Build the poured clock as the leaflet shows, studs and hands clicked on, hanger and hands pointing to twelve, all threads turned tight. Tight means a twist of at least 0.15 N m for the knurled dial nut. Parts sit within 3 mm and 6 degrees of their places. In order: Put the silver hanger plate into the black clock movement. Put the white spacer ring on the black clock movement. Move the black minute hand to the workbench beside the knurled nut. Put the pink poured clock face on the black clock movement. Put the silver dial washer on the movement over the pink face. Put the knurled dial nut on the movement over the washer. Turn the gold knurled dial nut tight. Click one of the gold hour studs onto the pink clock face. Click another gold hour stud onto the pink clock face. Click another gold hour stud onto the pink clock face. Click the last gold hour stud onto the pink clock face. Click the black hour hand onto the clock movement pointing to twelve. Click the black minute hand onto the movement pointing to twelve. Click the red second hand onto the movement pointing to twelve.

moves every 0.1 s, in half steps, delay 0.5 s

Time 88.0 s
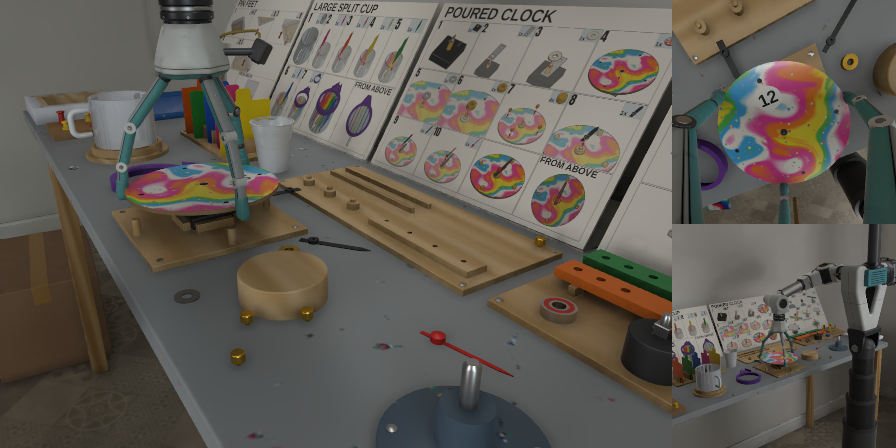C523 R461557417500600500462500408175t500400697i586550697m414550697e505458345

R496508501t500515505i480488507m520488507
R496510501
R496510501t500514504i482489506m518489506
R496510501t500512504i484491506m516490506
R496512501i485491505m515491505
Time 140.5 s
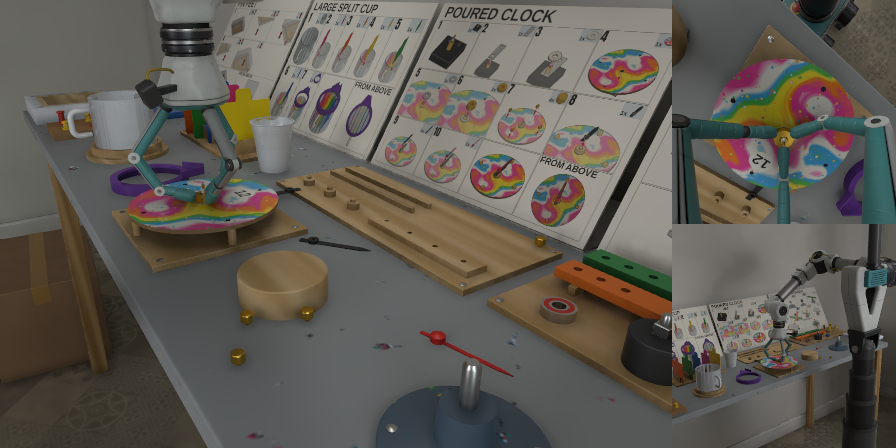C523 R460566417500600500437500577020t500484667i513508666m486508666e498441356

R498498500498474500500t500498500i501501500m498501500
R498498500498438500500t500498500i502501500m498501500e502504498
R498498500498400500500
R498498500500368500500i502501500m499501500
R498498500500354500500t500499500m499501500
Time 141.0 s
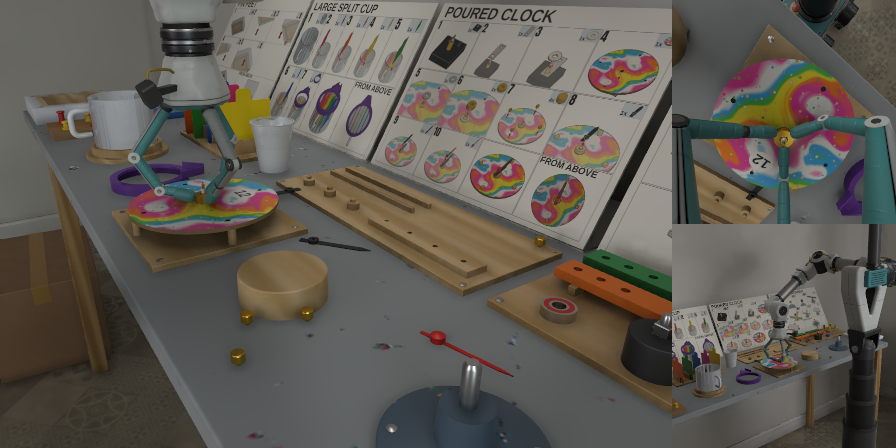C523 R460566417500600501435500576021t500483667i514508667m486508667e498441356

R498498500500348500500
R498498500500346500500
R496498501500344500500i501500501m499501501
R496498501500344500500
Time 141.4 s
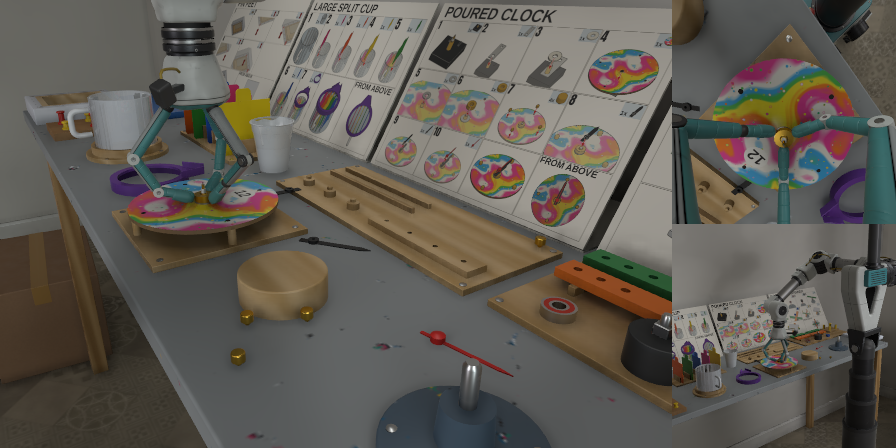C523 R460565417500600500414500551026t500480667i516510667m484509667e498442355

R496498501500344500500
R498498500500344500500
R498500500500344500500e505512495
R498498500500344500500
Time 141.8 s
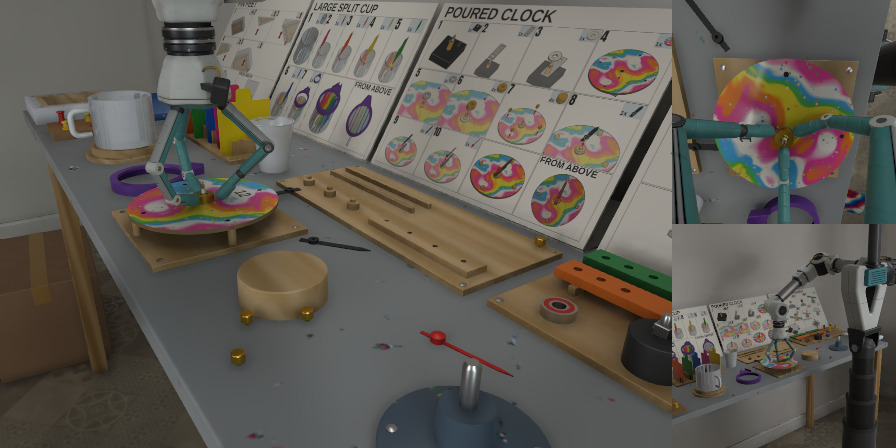C523 R460565417500600500403500474028t500480667i517510667m483510667e500445354

R496498499500344500500
R498496500500344500500
R498498500500344500500e502506498
R498500500500346500500
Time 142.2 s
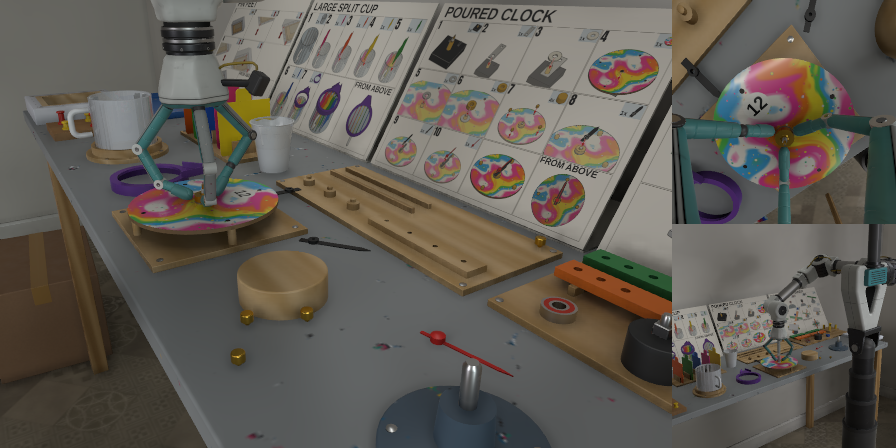C523 R460566417500600500444500417029t500480667i518510668m482511668e500447353

R498498500500346500500
R496500501500344500500
R498498500500344500500
R498498500500344500500
